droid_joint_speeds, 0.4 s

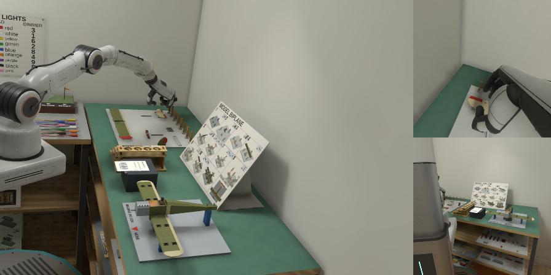R joints -15 67 41 -37 42 62, 953 213 53, 20 30 -93, 83 -55 0, 27, tips 23 33 155, 23 101 157, 9 61 105, -14 57 94, -30 55 84. Torso joints 485. Base. Camera -599 -1291 793, 74 56 -38, 64 -75 16

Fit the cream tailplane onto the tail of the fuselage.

[0.00, 0.06, -0.01, 0.00, -0.06, 0.05, 0.80, 0.000, 0.000, 0.000, 0.000, 0.000, 0.000, 0.000, 0.000, 0.000, 0.000, 0.000, 0.000, 0.000, 0.000, 0.000, 0.000, 0.000, 0.000, 0.000]
